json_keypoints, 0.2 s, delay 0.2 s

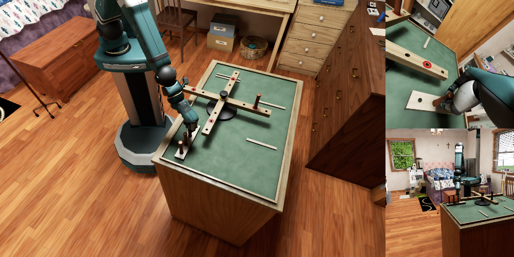R 480 376 84, 1 -1 -100, 75 66 0, 5, tips 15 31 124, 16 58 125, 6 44 72. Base. Camera 1004 405 767, -61 -2 -79, -2 100 -1
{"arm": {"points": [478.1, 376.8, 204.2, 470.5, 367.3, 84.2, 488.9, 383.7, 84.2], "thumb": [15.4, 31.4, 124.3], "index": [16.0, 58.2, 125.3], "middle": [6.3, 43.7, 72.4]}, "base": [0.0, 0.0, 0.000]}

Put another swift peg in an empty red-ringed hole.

{"arm": {"points": [473.8, 377.1, 225.7, 467.9, 369.2, 105.6, 482.8, 382.6, 105.7], "thumb": [16.5, 47.7, 119.2], "index": [18.2, 43.1, 120.3], "middle": [6.3, 43.7, 68.6]}, "base": [-0.1, 0.0, 0.000]}
